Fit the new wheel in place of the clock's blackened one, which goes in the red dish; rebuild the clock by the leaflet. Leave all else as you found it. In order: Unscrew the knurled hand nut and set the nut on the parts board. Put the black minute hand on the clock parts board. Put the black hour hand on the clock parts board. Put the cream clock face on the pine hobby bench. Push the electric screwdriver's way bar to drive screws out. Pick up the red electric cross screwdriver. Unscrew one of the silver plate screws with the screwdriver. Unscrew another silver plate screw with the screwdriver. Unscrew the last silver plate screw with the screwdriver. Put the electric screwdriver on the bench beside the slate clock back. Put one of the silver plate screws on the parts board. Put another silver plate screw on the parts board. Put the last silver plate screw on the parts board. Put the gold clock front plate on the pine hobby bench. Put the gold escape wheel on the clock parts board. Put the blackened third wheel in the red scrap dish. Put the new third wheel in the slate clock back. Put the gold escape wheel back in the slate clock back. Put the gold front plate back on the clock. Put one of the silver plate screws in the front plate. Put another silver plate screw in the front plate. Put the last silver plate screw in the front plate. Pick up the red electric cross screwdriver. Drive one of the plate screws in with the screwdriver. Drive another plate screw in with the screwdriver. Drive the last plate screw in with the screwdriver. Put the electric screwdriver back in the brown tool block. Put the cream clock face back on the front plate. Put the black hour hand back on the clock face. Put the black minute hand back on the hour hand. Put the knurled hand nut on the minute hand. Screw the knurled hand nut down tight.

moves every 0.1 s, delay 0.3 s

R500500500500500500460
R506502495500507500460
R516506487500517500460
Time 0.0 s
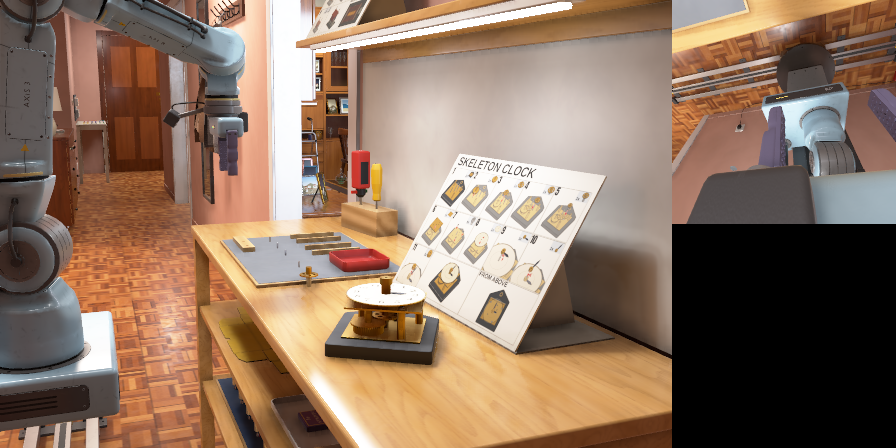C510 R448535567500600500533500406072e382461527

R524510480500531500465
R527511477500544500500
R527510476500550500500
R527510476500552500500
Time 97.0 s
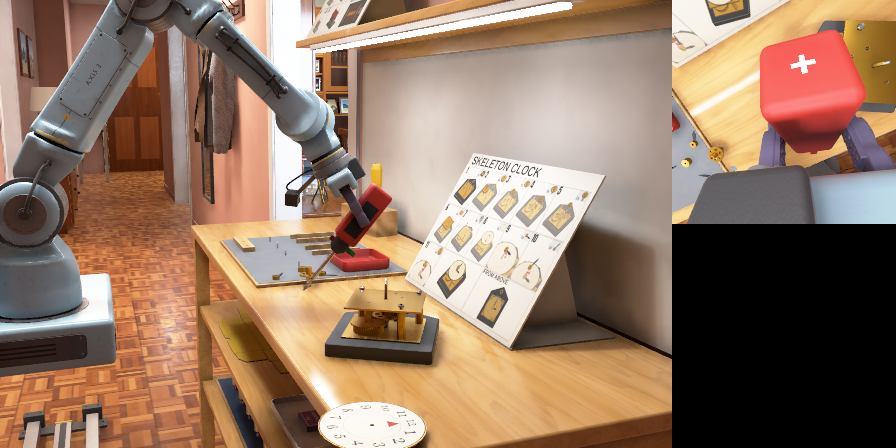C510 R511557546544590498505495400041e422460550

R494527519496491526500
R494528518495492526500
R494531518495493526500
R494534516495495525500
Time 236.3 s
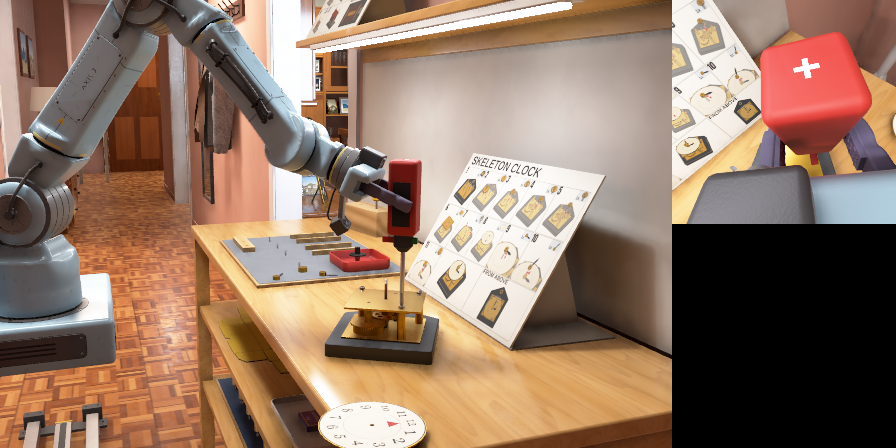C510 R529540502587540472470499405041e428463533

hold
hold
R500504500
hold
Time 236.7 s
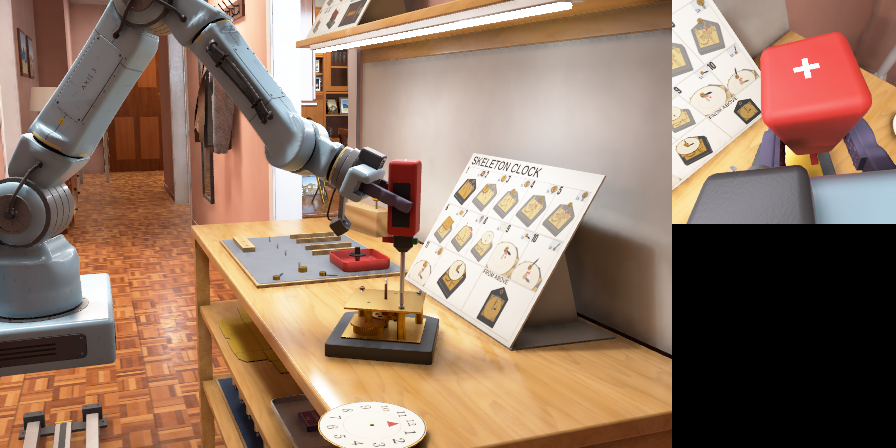C510 R529540502587540472470499405041e428463533

R500505500
hold
hold
R500503500
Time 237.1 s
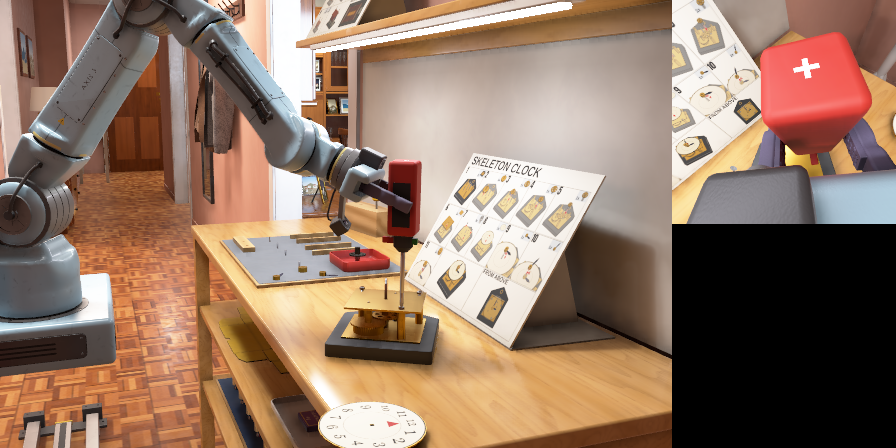C510 R529540502587540472470499405041e428463533

R500504500
hold
hold
hold
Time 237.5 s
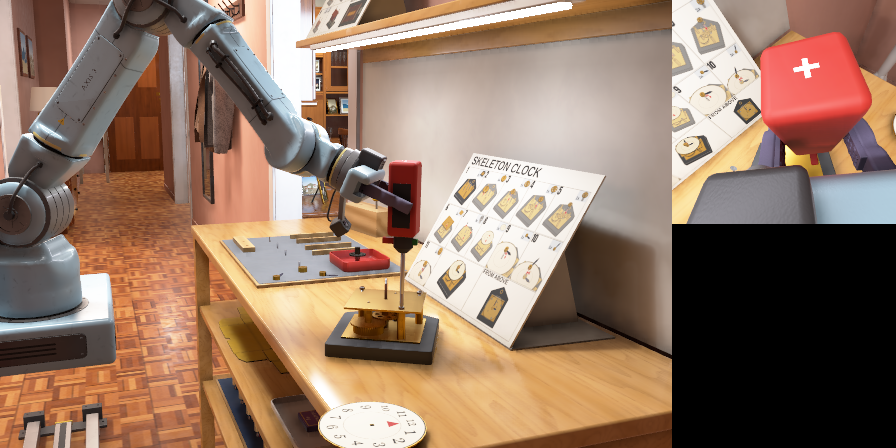C510 R529541502587540473470499405041e428463533

R500505500
hold
hold
hold
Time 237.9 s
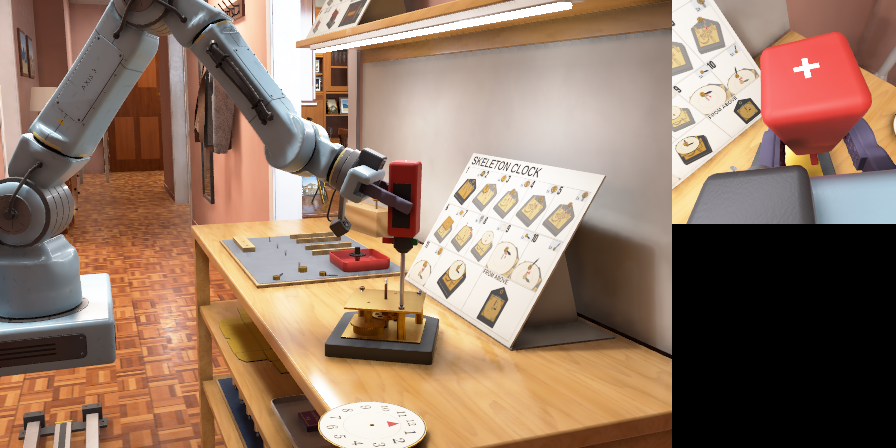C510 R529541502587540473471499404041e428463533

hold
R500504500
hold
hold
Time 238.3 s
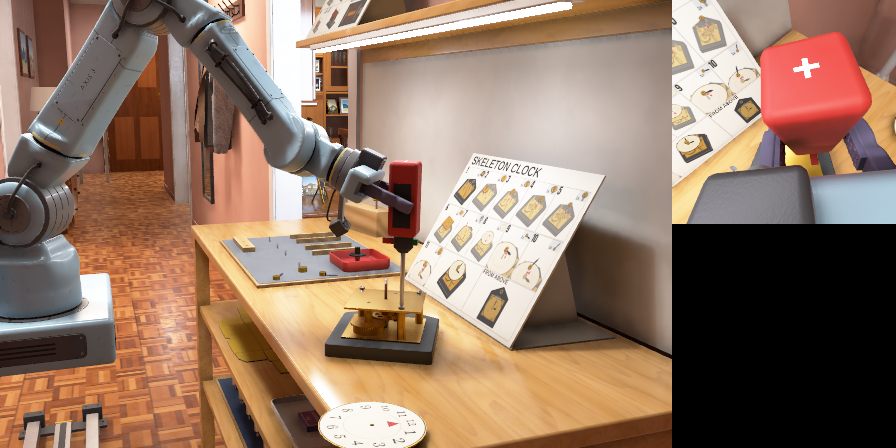C510 R529541502588540474472499404041e428463532

R500502500501499500500
R499500500501497500500
R499499501501496500500
R499497501500495501500
R499496501500495501500
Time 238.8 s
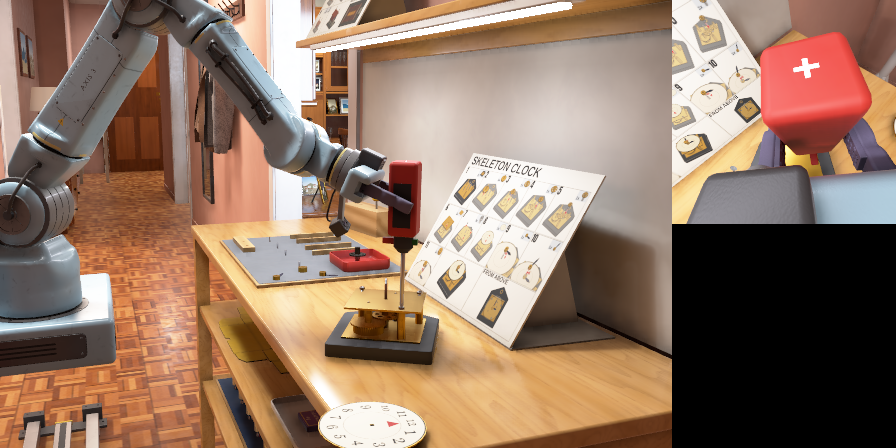C510 R529541503588540475473499404041e428463531

R498495500501496500500
R499496500500497500500
hold
hold
